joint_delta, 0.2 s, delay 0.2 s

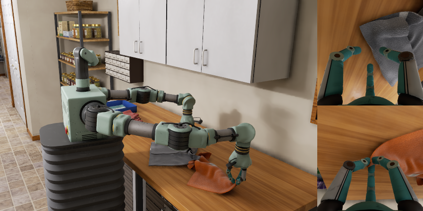R joints 84 49 -84 45 -122 107 60, 587 -499 85, 1 10 -99, 14 98 10, 4, tips 0 -6 146, 9 7 146, -9 9 146. L joints 86 5 -97 33 -107 98 -120, 655 84 54, -7 -15 -99, -43 -89 16, 51, tips 0 34 147, 29 -16 147, -29 -17 146. Torso joints 480. Base. Camera -194 -1433 765, 38 88 -28, 92 -39 1

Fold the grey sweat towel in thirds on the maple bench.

R500500500500500500500513t500521486i474483479m523483481 L473476484485480461510499t500500500i500500500m500500500 B500500500
